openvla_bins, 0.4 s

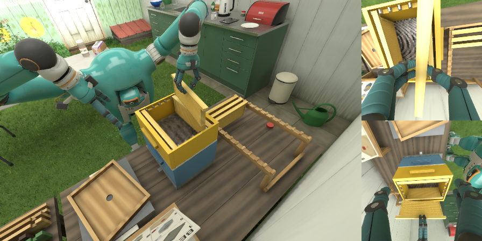R -238 -31 548, 37 49 79, -57 -55 61, 126, tips 0 -75 146, 12 74 146, -12 74 147. L 27 -135 677, -1 75 67, 90 -28 32, 15, tips 0 16 144, 12 -16 146, -12 -16 146. Base. Camera 1528, -8 -71 -70

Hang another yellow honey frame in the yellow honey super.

128 128 128 128 128 128 255 128 128 128 128 128 128 128 128 128 65 153 111 125 107 106 1 128 128 128 128 128 128 128 128 128 128 128 128
